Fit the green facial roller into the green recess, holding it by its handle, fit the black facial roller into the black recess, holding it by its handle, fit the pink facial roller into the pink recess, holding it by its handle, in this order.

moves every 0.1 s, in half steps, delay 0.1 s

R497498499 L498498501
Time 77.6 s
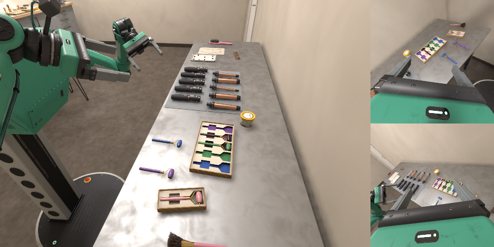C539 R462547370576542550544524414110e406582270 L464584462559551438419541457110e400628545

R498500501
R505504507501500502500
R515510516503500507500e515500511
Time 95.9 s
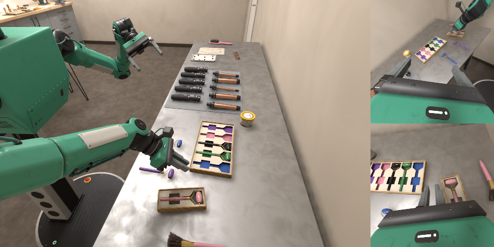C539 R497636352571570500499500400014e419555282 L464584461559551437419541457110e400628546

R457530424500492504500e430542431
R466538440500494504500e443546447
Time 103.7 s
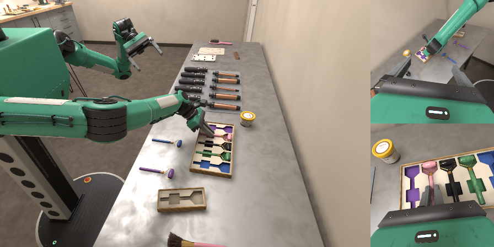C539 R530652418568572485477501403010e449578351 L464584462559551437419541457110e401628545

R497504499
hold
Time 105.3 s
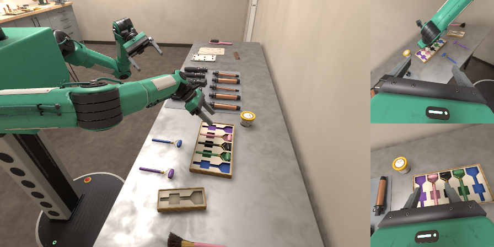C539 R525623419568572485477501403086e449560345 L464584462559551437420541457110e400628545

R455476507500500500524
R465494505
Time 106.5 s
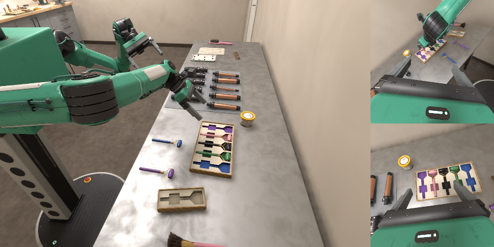C539 R518620421568572485477501403110e448558344 L464584462559551437420541457110e400628545

hold
hold
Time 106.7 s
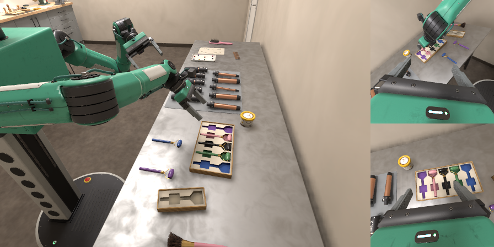C539 R518620421568572485477501403110e448558344 L464584462559551437420541457110e400628545

done
